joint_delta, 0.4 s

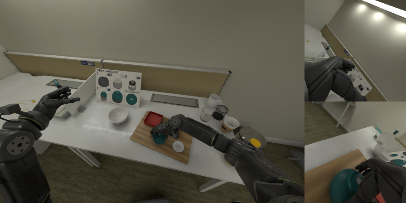R joints 38 33 -62 79 77 -50 -48, 493 -97 44, 0 0 -100, 26 97 0, 81, tips 13 -14 102, 18 89 104, 3 90 105, -11 87 103, -23 82 89. L joints 7 19 22 144 38 -70 86, 477 254 459, 67 -73 -11, -73 -68 4, 81, tips 13 10 103, 18 -89 104, 3 -89 105, -11 -90 102, -24 -88 86. Torso joints 795. Base. Camera 135 -9 719, 72 -8 -69, -11 -99 0

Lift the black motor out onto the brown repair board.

R537552502604484464591500t499488492i500516490m501516490r501518490l498520485 L502501500500500498501500 T499 B500500500
